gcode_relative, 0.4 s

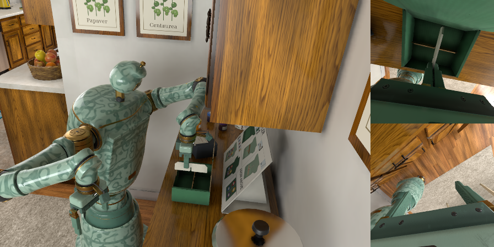R 359 -445 130, 0 0 -100, 0 -100 0, 110. L 472 -18 117, 1 1 -100, 34 -94 -1, 2. Base. Camera 932 -955 859, -40 79 -47, 88 47 4

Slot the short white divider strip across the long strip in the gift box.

T2 G91 G1 X13.2 Y0.3 Z-32.4 A0.1 B0.1 C0.5 S0.0
